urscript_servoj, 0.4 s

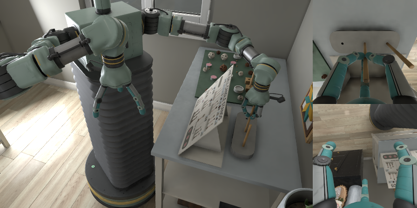R joints 105 37 -77 111 -120 133 119, 424 -157 371, 0 0 -100, 0 100 0, 142, tips 0 -82 147, 71 41 147, -71 41 147. L joints 80 48 -83 70 -129 104 -38, 576 398 137, 0 0 -100, 90 -44 0, 4, tips 0 10 145, 7 -5 146, -9 -5 146. Torso joints 396. Base. Camera 965 -391 857, -63 44 -65, 58 82 0
servoj([1.8292, 0.6431, -1.3452, 1.9456, -2.0900, 2.3277, 2.0832]) # right
rq_move(0) # right
set_thumb([0.000, -0.082, 0.147]) # right
set_index([0.071, 0.041, 0.147]) # right
set_middle([-0.071, 0.041, 0.147]) # right
servoj([1.3882, 0.8433, -1.4495, 1.2142, -2.2500, 1.8232, -0.6662]) # left
rq_move(248) # left
set_thumb([0.000, 0.010, 0.145]) # left
set_index([0.007, -0.005, 0.146]) # left
set_middle([-0.009, -0.005, 0.146]) # left
set_torso([0.396])
set_base([0.000, 0.000, 0.0000])

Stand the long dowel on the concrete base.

servoj([1.3848, 0.8415, -1.4488, 1.2092, -2.2498, 1.8187, -0.6666]) # left
rq_move(255) # left
set_thumb([0.000, 0.003, 0.141]) # left
set_index([-0.002, 0.001, 0.140]) # left
set_middle([0.001, 0.002, 0.139]) # left
